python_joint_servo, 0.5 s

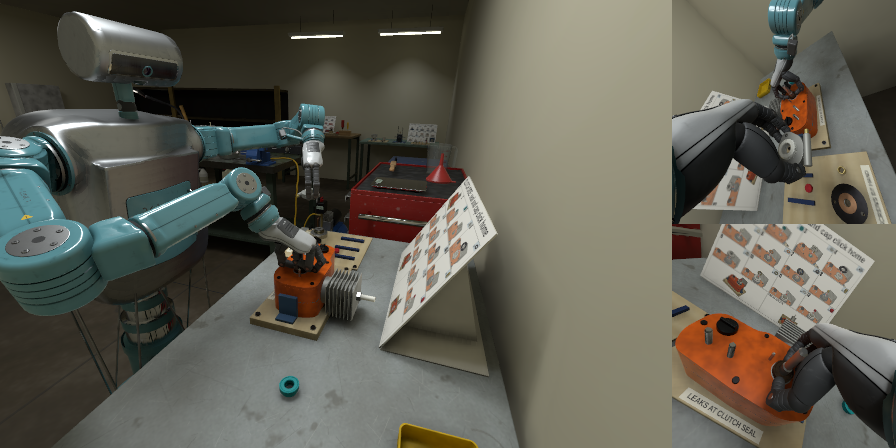R joints 83 29 -75 108 -136 80 -99, 547 -45 89, -1 22 -97, 100 -1 -1, 15, tips 17 25 107, 17 66 109, 6 44 63. L joints 103 59 -76 112 103 -68 -8, 478 184 204, 0 -1 -100, -48 88 0, 49, tips 16 -13 124, 24 -81 126, 6 -75 125. Torso joints 252. Base. Camera 777 -576 430, -26 89 -37, 96 29 3
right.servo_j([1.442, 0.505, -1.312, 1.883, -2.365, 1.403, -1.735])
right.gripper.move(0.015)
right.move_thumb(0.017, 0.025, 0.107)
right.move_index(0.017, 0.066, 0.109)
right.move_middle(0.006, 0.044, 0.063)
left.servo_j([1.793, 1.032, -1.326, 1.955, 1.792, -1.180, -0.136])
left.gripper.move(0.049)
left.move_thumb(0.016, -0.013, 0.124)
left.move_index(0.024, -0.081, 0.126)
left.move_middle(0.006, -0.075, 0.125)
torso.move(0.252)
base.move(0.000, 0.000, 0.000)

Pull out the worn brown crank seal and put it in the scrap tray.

right.servo_j([1.457, 0.504, -1.301, 1.889, -2.355, 1.415, -1.735])
right.gripper.move(0.001)
right.move_thumb(0.019, 0.044, 0.098)
right.move_index(0.022, 0.046, 0.096)
right.move_middle(0.006, 0.045, 0.062)
left.gripper.move(0.035)
left.move_thumb(0.016, -0.024, 0.123)
left.move_index(0.023, -0.075, 0.125)
left.move_middle(0.006, -0.071, 0.124)
